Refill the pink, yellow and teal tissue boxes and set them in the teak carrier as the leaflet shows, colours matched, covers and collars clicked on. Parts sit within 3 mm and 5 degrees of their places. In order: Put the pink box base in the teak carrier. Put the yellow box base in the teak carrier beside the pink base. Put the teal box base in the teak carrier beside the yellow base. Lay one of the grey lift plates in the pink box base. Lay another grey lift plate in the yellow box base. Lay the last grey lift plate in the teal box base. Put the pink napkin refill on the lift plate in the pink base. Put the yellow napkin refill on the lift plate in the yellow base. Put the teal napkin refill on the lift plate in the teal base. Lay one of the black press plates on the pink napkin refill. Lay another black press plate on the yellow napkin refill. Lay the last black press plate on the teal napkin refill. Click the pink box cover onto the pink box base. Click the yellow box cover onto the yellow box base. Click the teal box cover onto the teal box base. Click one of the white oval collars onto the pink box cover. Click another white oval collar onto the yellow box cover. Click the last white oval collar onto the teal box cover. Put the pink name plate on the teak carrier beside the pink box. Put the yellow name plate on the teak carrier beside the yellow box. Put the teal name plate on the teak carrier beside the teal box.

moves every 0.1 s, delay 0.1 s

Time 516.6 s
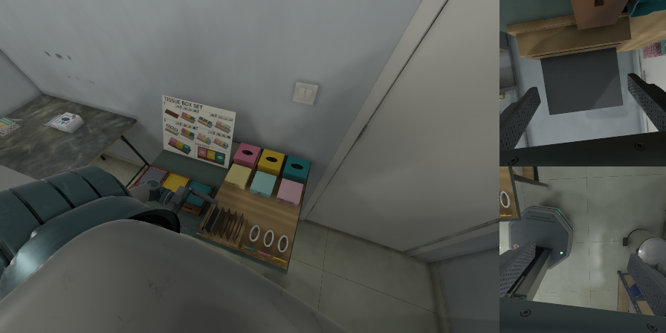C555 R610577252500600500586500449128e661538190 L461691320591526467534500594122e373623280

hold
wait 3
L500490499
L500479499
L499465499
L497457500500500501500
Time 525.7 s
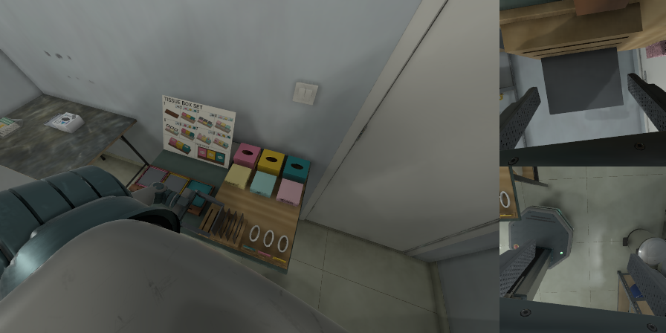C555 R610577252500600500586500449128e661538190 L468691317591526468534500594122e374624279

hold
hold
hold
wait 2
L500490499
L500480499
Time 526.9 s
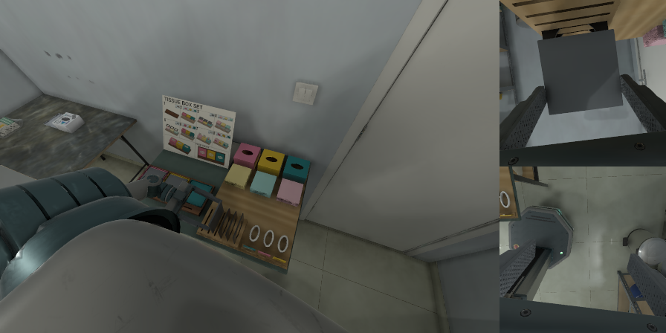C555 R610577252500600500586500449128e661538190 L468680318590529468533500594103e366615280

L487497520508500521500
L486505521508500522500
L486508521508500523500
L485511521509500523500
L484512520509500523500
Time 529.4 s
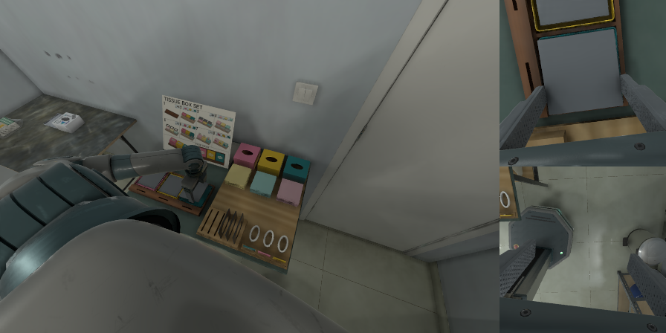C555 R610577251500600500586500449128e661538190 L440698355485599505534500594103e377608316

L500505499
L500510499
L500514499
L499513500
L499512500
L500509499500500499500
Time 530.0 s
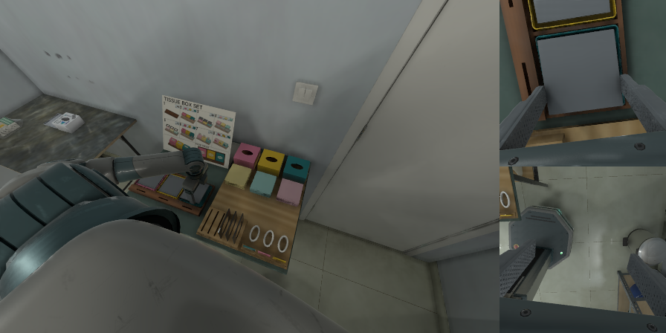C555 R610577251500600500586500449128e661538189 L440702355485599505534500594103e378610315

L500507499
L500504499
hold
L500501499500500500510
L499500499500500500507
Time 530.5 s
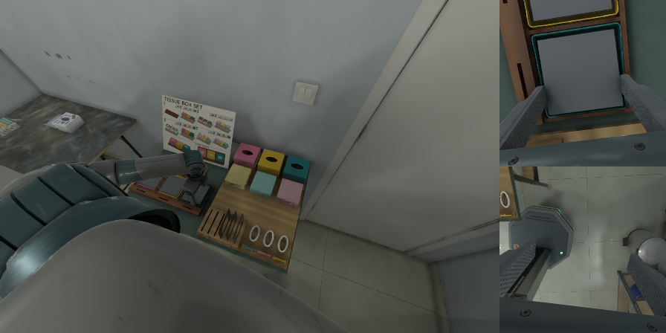C555 R610577251500600500586500449128e661538190 L441705355486599505534500594103e378612314

hold
hold
hold
hold
L501490500
L503479500500501500508
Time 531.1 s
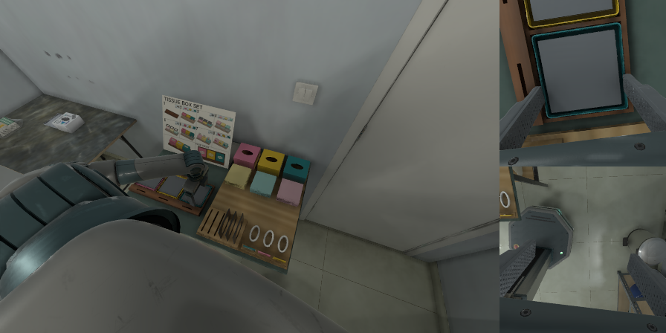C555 R610577251500600500586500449128e661538190 L440705355486599505534500594110e378612314

L512467500500505500500
L522461499499509500500
L537465500499516499500
L549473500498520499500
L557485500497524499500
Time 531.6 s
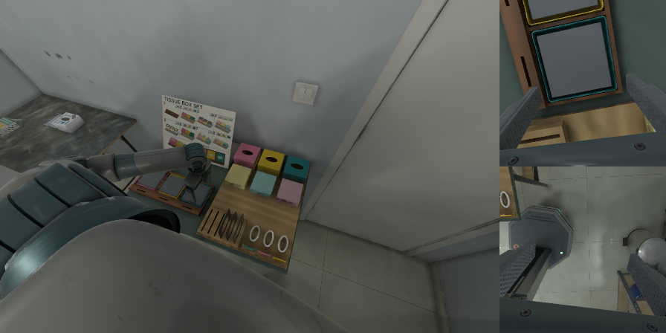C555 R610577251500600500586500449128e661538190 L446694355487599506541500591118e379610318

L561492500497525499500
L561497501498525499500
L561498501498525499500
L561499501498525499500e550519522
L561499501498526499500
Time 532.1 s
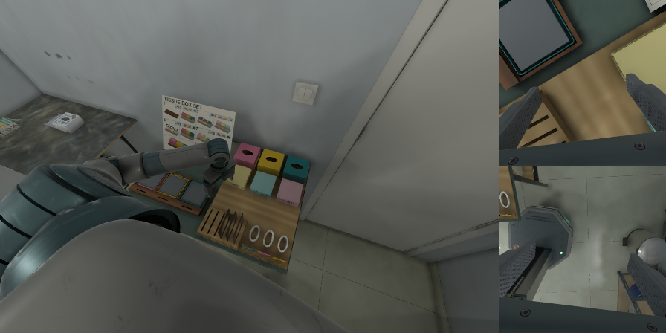C555 R610577251500600500586500449128e660538189 L470690355490599506570502572118e396620325

L561499501498526498500
L561499500497526498500
L560499500497525498500
L561499500498525499500
L561499500498525499500
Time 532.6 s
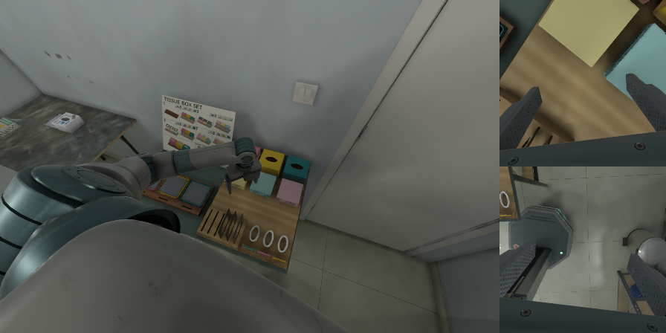C555 R610577251500600500586500449128e660538189 L495690356494600505591503542118e416626333

L561499500498525498500
L560499500498525498500
L560499500498525498500
L560498500498526498500
L560499500497526498500e556492513
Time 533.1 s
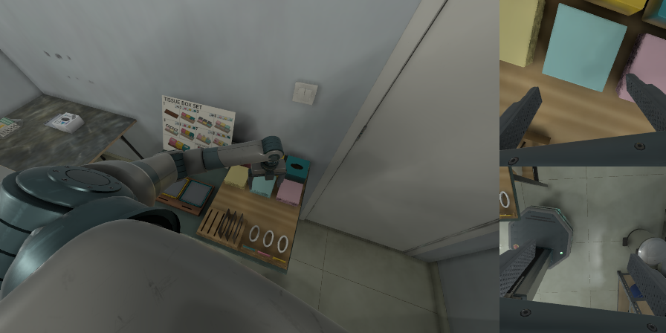C555 R610577251500600500586500449128e660538189 L520690356497600504600503508118e438628339

L560501500497526498500
L557503501498524498500
L547507500499519499500
L533510500499514499500
L518508500
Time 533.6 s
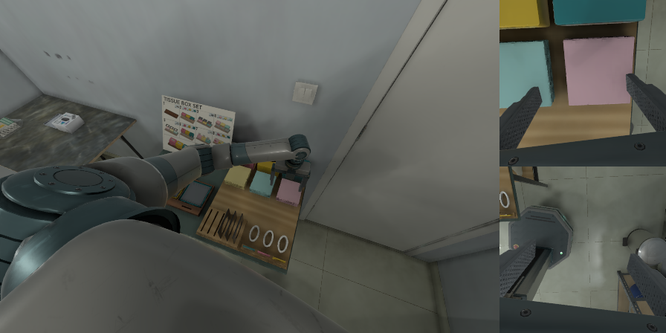C555 R610577251500600500586500449128e660538189 L543691357499600500596501473118e460625343

L507504500500504499500
hold
hold
hold
hold
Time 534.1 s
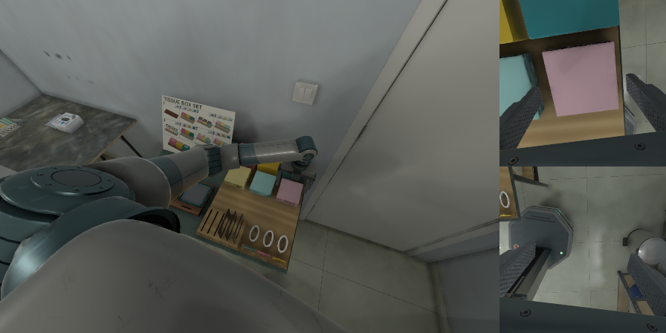C555 R610577251500600500586500449128e660538189 L548694357500600500594500466118e464624342

L499508499
L499516499
L499522499
L499521499
L499518499
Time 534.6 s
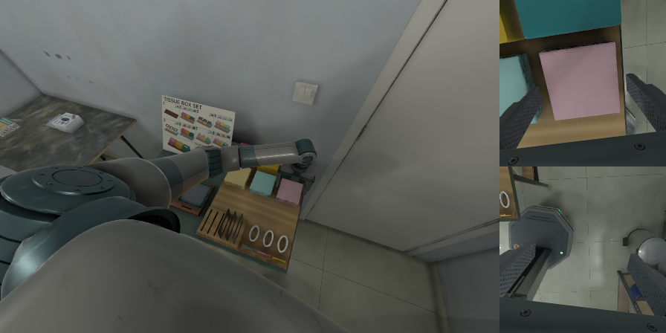C555 R610577251500600500586500449128e660538189 L548697357500600500594500466118e465626341

L498514499
L499511500
L498507500
L499504500
hold
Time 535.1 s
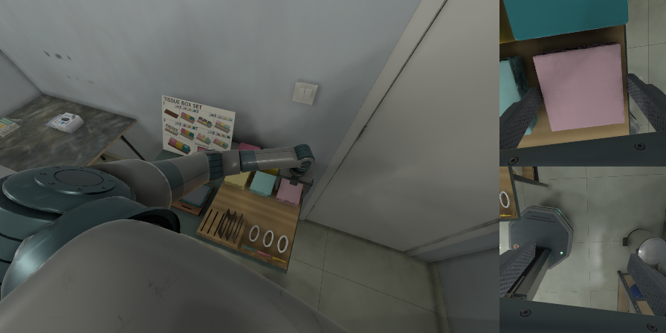C555 R610577251500600500586500449128e660538189 L548704357500600500594500466118e465627339

hold
hold
L499499499500500500472
hold
hold
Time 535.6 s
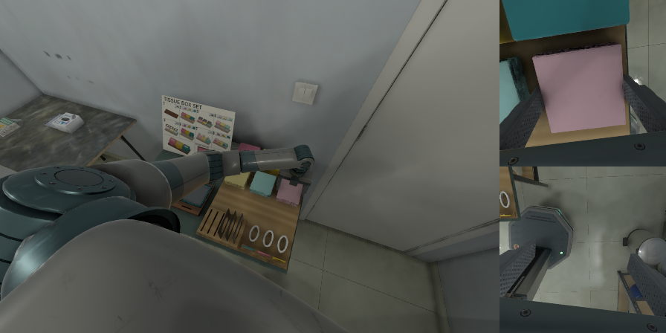C555 R610577251500600500586500449128e660538189 L548705357500600500594500466101e465628339

hold
hold
hold
L498490500
L497480500
L492467501
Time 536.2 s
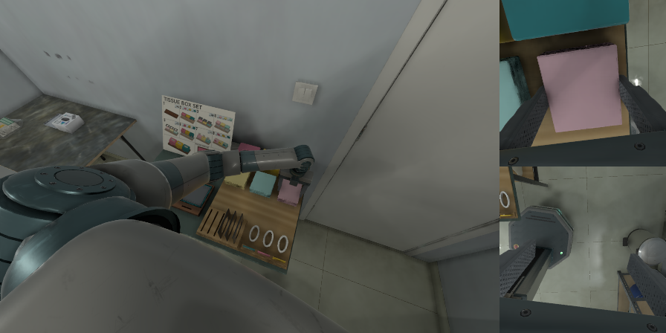C555 R610577251500600500586500449128e660538189 L548704356499600500594500466092e465628339

L483460502e483487515
L468460504e469486516
L454465506e456487515
L441477507e445490510
L434487507e439491506
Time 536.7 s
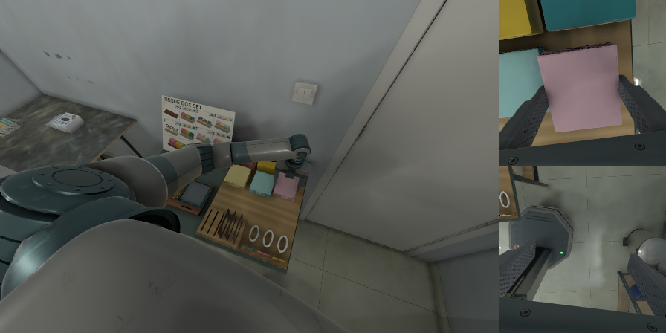C555 R610577251500600500586500449128e660538189 L540690358500600501594500466092e456623344

L431494508
L430497508
L430498508
L429499507
L430499508
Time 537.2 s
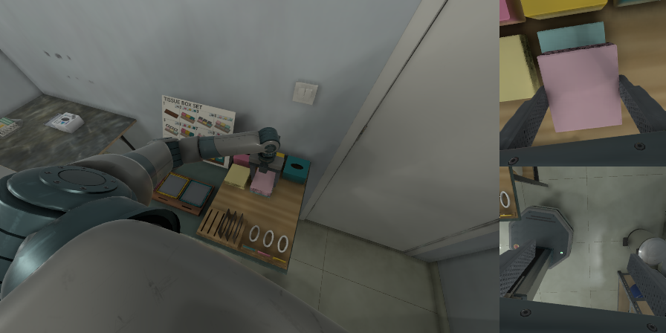C555 R610577251500600500586500449128e660538189 L517687361500600500594500466092e430619345

L429499508
L430499508
L430499508
L430499508
L430498508
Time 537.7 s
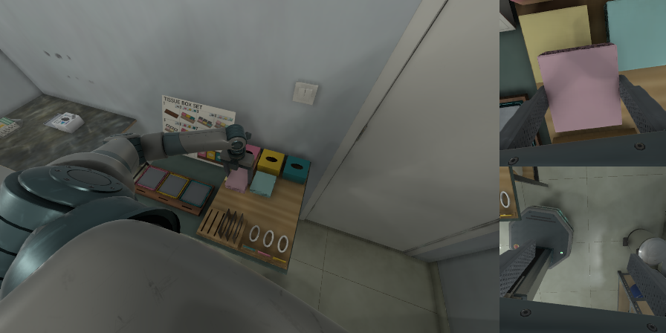C555 R610577251500600500586500449128e660538189 L486687364500600500594500466092e404610341

L430498508e449460487
L430498508
L430499508
L430499508
L430498508
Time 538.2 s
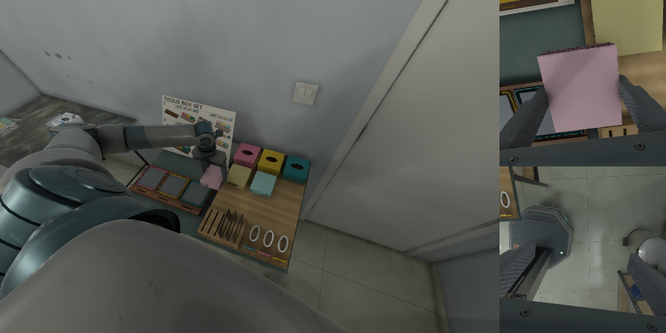C555 R610577251500600500586500449128e661538189 L461687367500600500594500466092e383595335

L430498508
L431498508
L431498508
L431498508
L430498508
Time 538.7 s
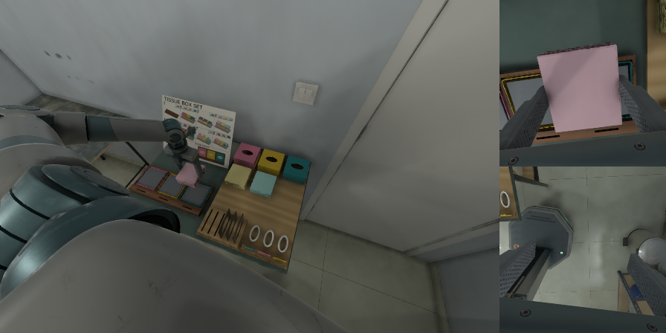C555 R610577251500600500586500449128e661538189 L430687371500600500594500466092e370577328

L430498508
L430498508
L431498508
L431498508
L431500508
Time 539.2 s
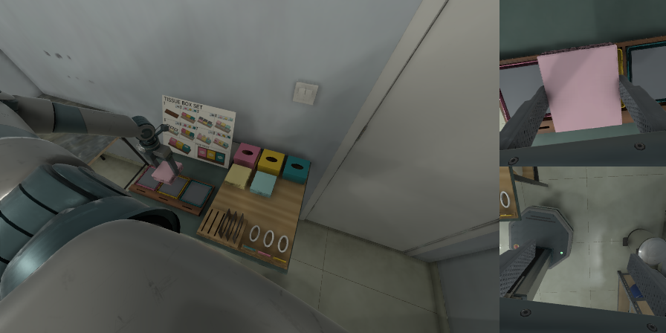C555 R610577251500600500586500449128e661538189 L402687375500600500594500466092e364562324

L435503507
L448507505
L464509503
L481507501
L491504500
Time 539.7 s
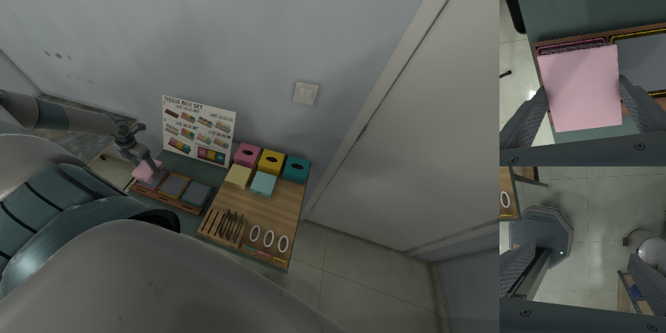C555 R610577251500600500586500449128e661538189 L379688378500600500594500466092e363557323

hold
hold
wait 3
L501498499
L502498499
hold
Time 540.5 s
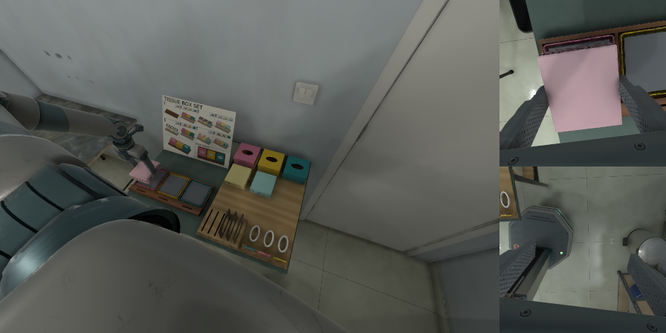C555 R610577251500600500586500449128e661538189 L376690378500600500594500466092e363559323

hold
hold
L500507499
L500516499
L500523499
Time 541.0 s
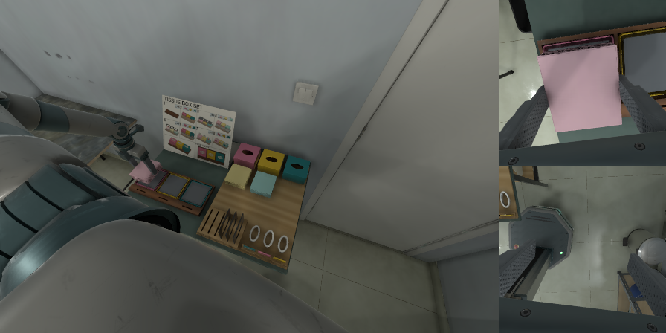C555 R610577251500600500586500449128e661538189 L376690378500600500594500466092e363559323

L500522499
L500519499
L500515499
L500511498
L500507499
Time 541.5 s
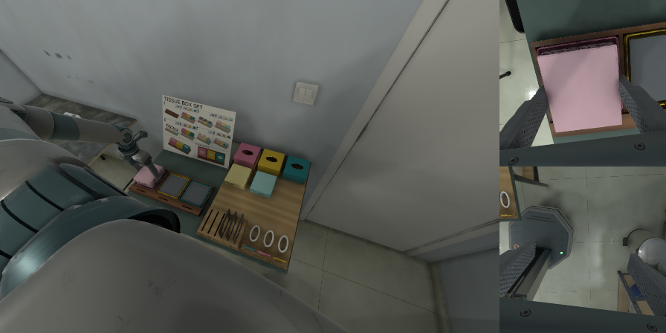C555 R610577251500600500586500449128e661538189 L376699378500600500594500466092e365567324

L500504499
L500502499500500500522
hold
hold
hold
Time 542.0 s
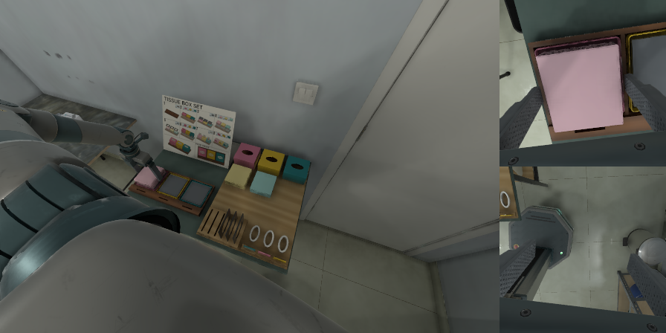C555 R610577251500600500586500449128e661538189 L376702378500600500594500466114e365570324

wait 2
L500489499
L501479499
L507467499
L517462498500500500504
L535465499
L551474499
